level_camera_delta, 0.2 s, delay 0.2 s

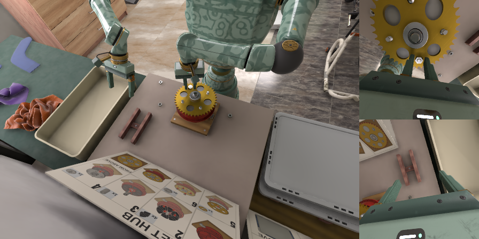R -296 569 476, -22 90 -38, -86 0 50, 99. L -8 607 505, 0 100 1, -100 0 1, 25. Base. Camera 755, -8 87 49, 100 9 0

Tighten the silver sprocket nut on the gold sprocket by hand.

R500500500 L500500500500408500500 B500500500
